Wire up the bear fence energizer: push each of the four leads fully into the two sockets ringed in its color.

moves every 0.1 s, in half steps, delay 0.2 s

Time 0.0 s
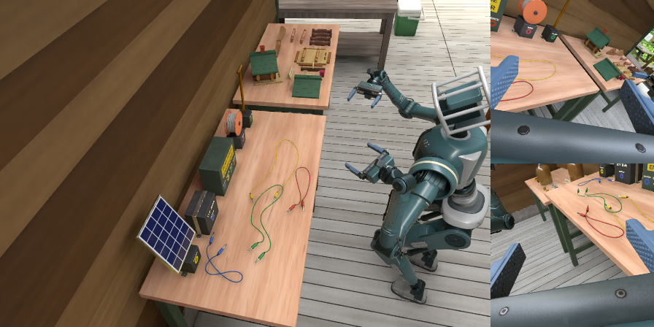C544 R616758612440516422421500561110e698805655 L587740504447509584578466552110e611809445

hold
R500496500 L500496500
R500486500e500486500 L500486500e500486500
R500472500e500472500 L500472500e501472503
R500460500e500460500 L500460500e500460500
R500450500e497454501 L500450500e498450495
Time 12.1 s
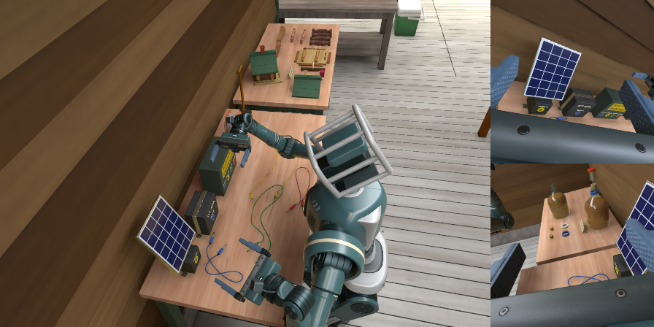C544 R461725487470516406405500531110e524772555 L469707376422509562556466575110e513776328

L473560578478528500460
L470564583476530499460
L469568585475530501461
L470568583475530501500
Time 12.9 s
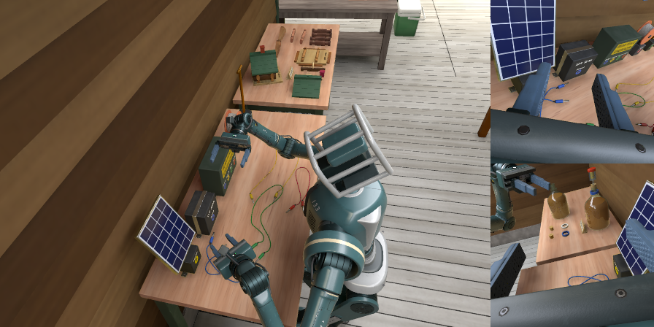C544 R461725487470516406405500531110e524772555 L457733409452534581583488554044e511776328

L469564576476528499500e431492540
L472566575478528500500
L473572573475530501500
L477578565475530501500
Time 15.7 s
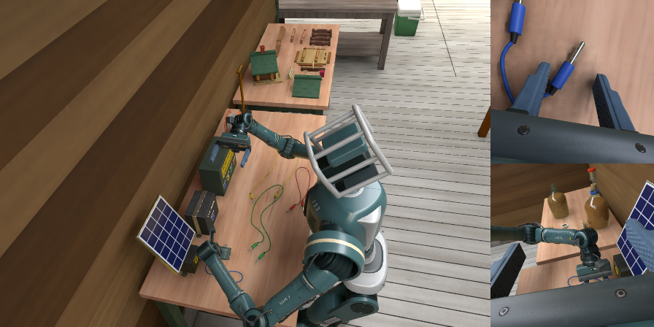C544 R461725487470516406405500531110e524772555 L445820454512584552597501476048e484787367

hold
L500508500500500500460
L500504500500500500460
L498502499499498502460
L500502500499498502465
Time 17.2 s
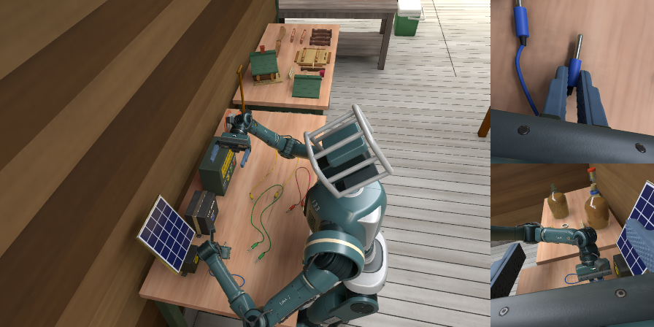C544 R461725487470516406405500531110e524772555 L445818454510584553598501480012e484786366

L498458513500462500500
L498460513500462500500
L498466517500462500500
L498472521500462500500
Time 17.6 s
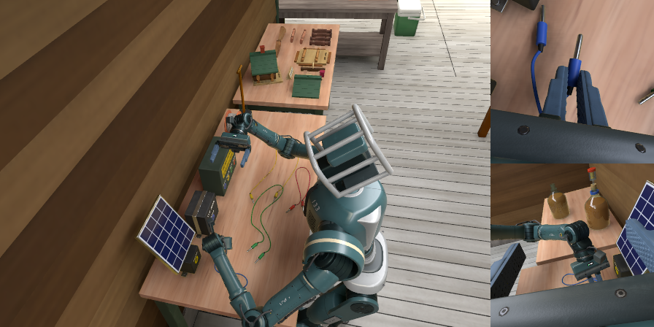C544 R461725487470516406405500531110e524772555 L445809457497584553600501504012e483785365

L501476525502464501500
L502480528502464501500
L503486530500462500500
L506490534500462500500
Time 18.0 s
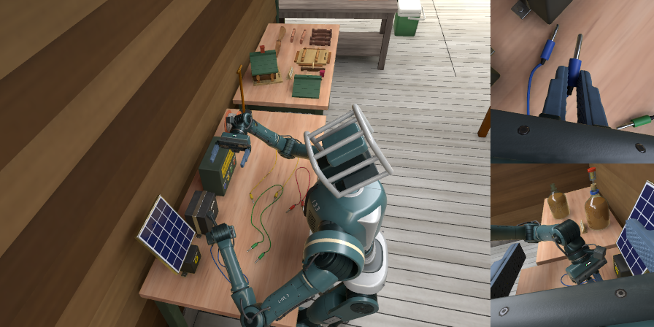C544 R461725487470516406405500531110e524772555 L445803461482584551595501532012e482785368

L505494536500462500500
L505496536500462500500
L506496537500462500500
L507498539502462501500
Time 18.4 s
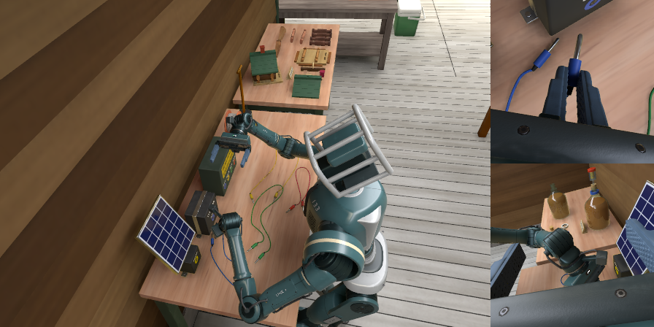C544 R461725487470516406405500531110e524772555 L446801469469584544582500557012e480786377

L506500538502462501500
L506500537500464500500e490486555
L508500538500464500500e480468550
L508500538500462500500e477460551
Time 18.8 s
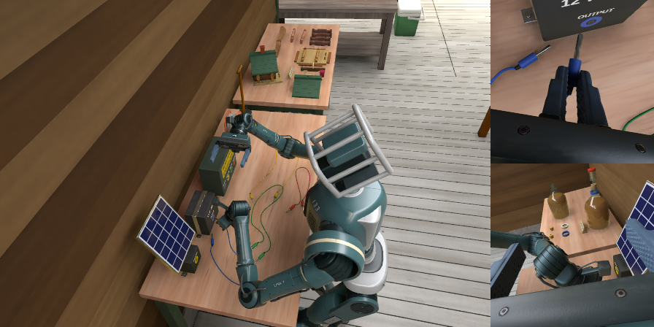C544 R461725487470516406405500531110e524772555 L447801477458584534562500578012e480788390

L508500538500462500500e481458556
L506498537500464500500e486456556
L506500529502472501500e489462544
L505500521503480499500e493470532
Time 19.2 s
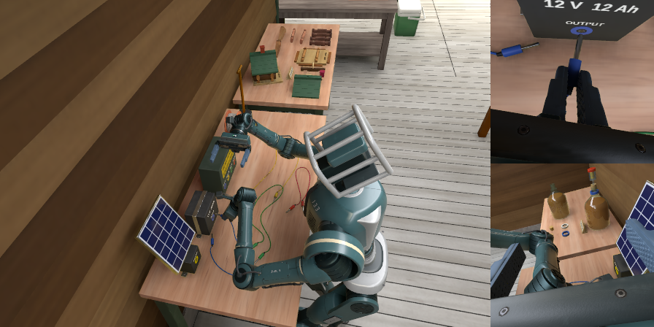C544 R461725487470516406405500531110e524772555 L449801485450584520538501593012e476780401

L504500511501488498500e497484519
Le499494506
hold
hold
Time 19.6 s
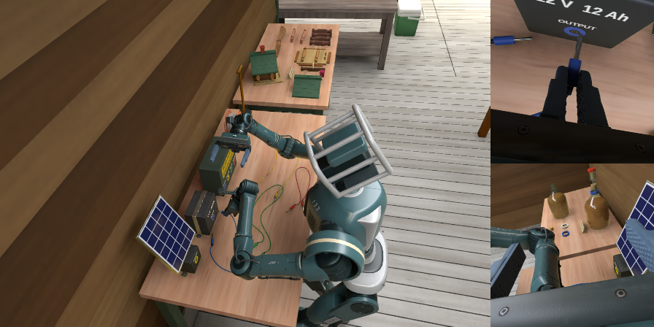C544 R461725487470516406405500531110e524772555 L450801489448584514525500597012e474773409

L496518498e496496494
L492538498e493490488
L487542498500502500500e492488489
L489536499e493488492
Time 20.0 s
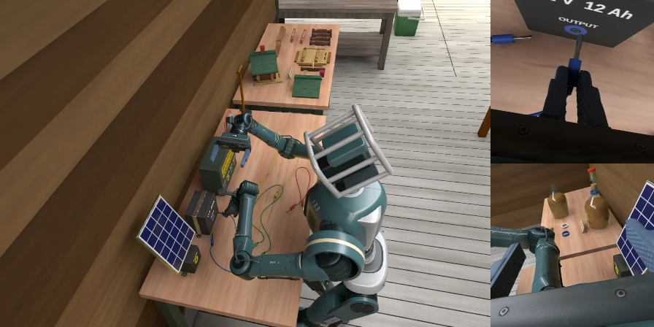C544 R461725487470516406405500531110e524772555 L449804489448584514525500597012e474773409

L489528499e496492496
L486516502e500498500
L485508504
L487502505
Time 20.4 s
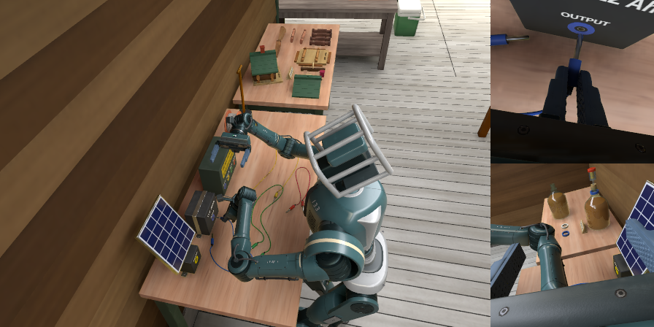C544 R461725487470516406405500531110e524772555 L446811489448584514526500597012e472770407

L489500504
L487498503
hold
L497498501500500500500
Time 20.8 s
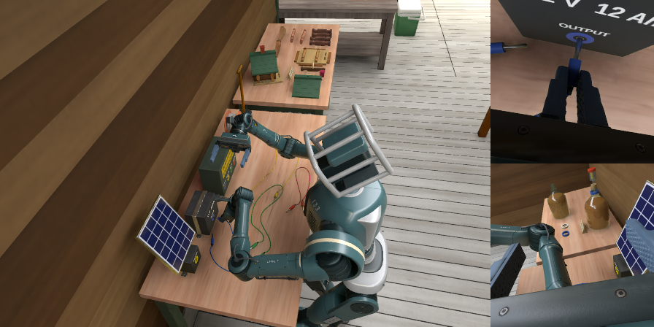C544 R461725487470516406405500531110e524772555 L443811490448584514526500597012e473770407

hold
hold
L490500502
L479500505
L475500505
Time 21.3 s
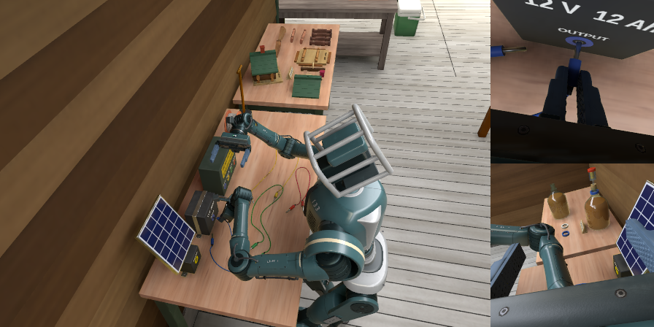C544 R461725487470516406405500531110e524772555 L443811490448584514526500597012e473770407

L472500506
L470500507
L467500508
L475500505
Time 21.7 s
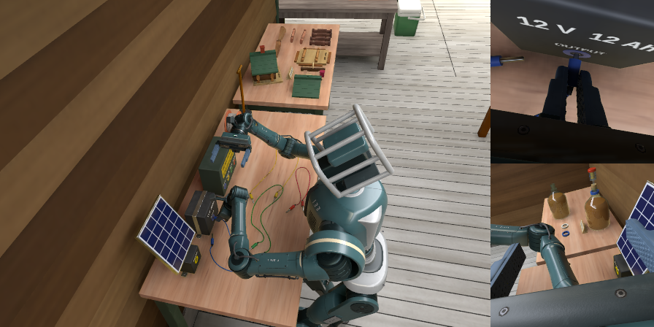C544 R462725487470516406405500531110e524772555 L439811491449585514526500597012e473769409

hold
hold
L486500502
L491500500
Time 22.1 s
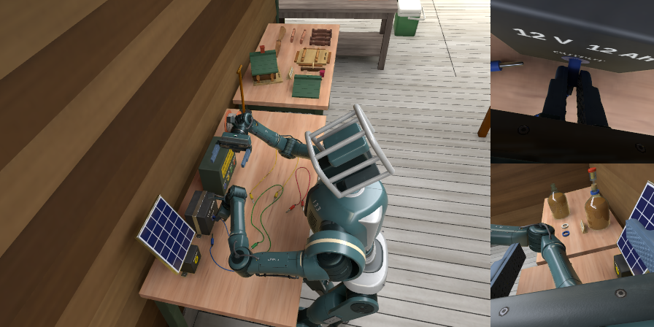C544 R462725487470516406405500531110e524772555 L438811491450586513525500597012e473769410

L498500499
L504500497
L505498498
hold
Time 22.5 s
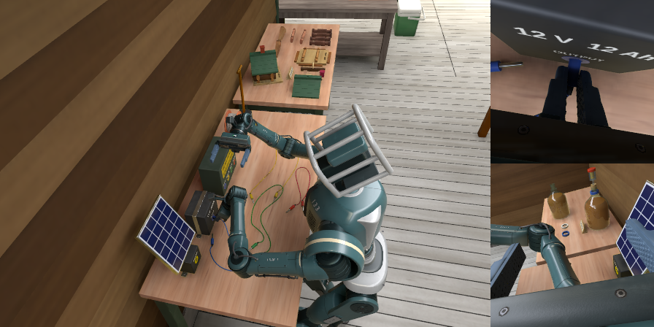C544 R461725487470516406405500531110e524772555 L438811491449585514526500597012e472769409

hold
L505498498500500500515
hold
hold
hold
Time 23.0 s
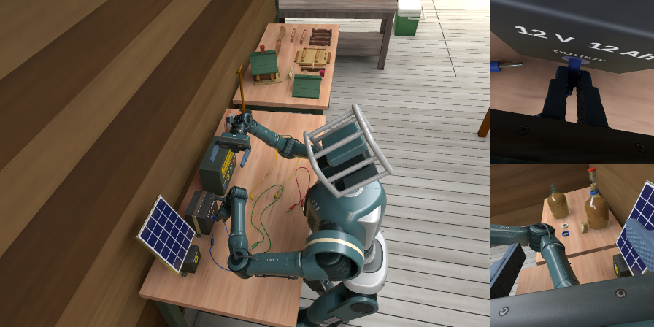C544 R461725487470516406405500531110e524772555 L438811491448584514525499597016e472769409

hold
hold
R497504496501504498460 L506490496
R492514494501512494460 L515472492
R486526488501520489460 L515464470
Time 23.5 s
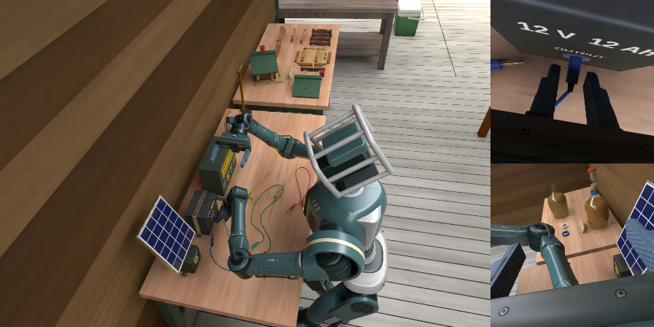C544 R461725487470516406405500531110e524772555 L439811491448584514526499597027e472769408

R481536484500528487464 L507468436
R476540481501534485500 L499478408
R476542481502534483500 L494488399498500499500
R477542484502534483500 L491492395
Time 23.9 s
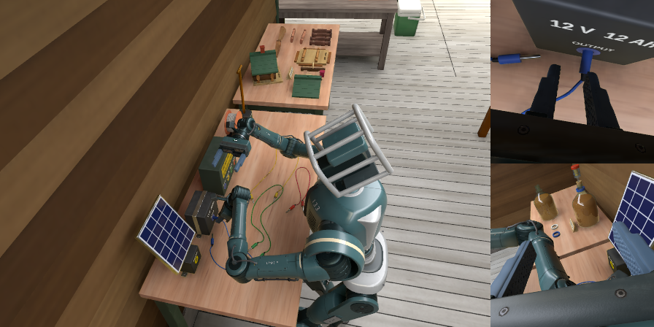C544 R458731485458519412411507544080e527774556 L441805484448584514526499597027e470767401

R477544484502536483500 L491492395
R478544482504536484500e492502494 L491492395
R479544483504534484500e485506486 L491492397
R479544483503534481500 L491494397
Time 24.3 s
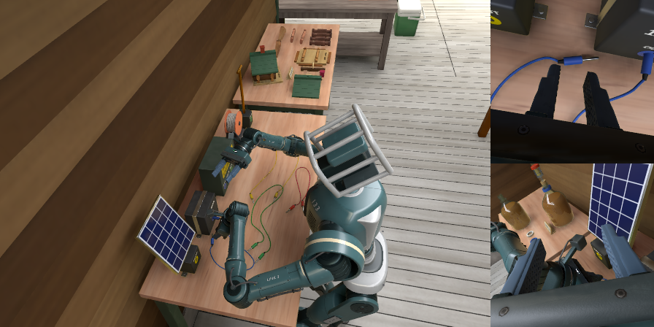C544 R453740481439527426427516566062e529774558 L440802461448584514526500597027e470767379

R478542482502534483500 L491492395
R479542483502536483500 L491492395499498497500
R480544486502536483500 L491492397
R479544488502536483500 L491492397
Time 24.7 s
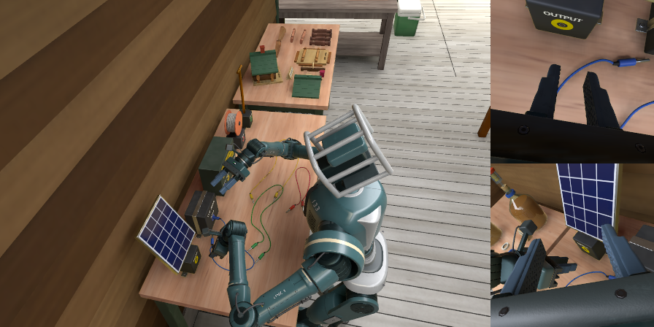C544 R448749477426537444449523583062e525775554 L438800438448584514526500597027e477764357

R482544487504536484500 L492492398
R484544488504534484500 L492492398
R485546490502534483500 L491492400
R487548491502536483500 L493492410
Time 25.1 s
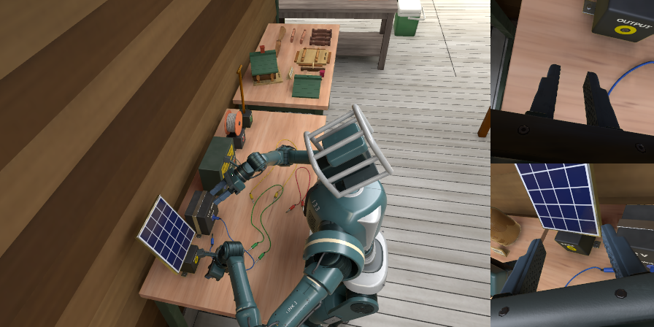C544 R444759474419548466477527594062e518777545 L436798416449585513525500597027e489759338

R487546489502536483500e469488460 L495494428
R488546492502534483500e467466472 L495496455
R489548495504534484500e469460478 L496500480
R493550496502536483500e469462472
